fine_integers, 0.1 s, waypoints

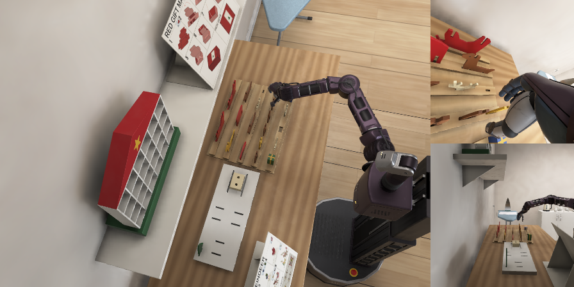R 535 -478 148, -6 -11 -99, 65 -76 4, 49, tips 13 9 104, 18 70 105, 3 70 105, -10 71 103, -23 72 92. Base. Camera 475 559 1794, 16 -40 -90, -97 -22 -8
53516,-47842,14829,28665,10598,-1484,4878,1283,865,10427,1772,7009,10547,332,6997,10543,-1049,7071,10252,-2323,7213,9217,0,0,0

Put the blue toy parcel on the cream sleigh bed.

52296,-48940,13588,27632,12309,-2340,4898,1300,823,10401,1764,6929,10531,339,6964,10528,-1047,7088,10253,-2321,7209,9219,38,2,-2
